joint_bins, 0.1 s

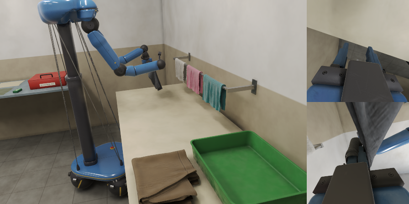R joints -6 21 75 79 -83 98, 569 53 302, 4 98 -18, -100 4 0, 7. L joints 9 15 96 1 -104 -94, 547 286 192, 14 0 -99, -99 -8 -14, 50. Torso joints 787. Base. Camera 159 -1850 702, 17 92 -36, 97 -21 -7

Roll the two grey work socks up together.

128 122 132 127 137 128 4 128 128 128 128 128 128 135 128 128 128 128
